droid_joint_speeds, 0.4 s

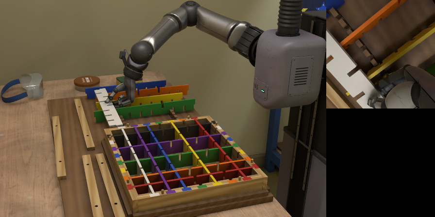R joints 121 62 50 111 -101 -56 -129, 544 -236 68, 88 1 -47, -47 -1 -88, 3, tips 12 30 105, 21 45 106, 6 46 105, -8 34 49. Torso joints 760. Base. Camera 753 1100 636, -26 -88 -40, -96 28 0

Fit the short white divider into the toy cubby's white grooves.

[0.12, 0.02, 0.03, 0.01, 0.12, -0.11, -0.07, 1.00, 0.000, 0.000, 0.000, 0.000, 0.000, 0.000, 0.000, 0.000, 0.000, 0.000, 0.003, -0.004, 0.000, 0.000, 0.000, 0.000]
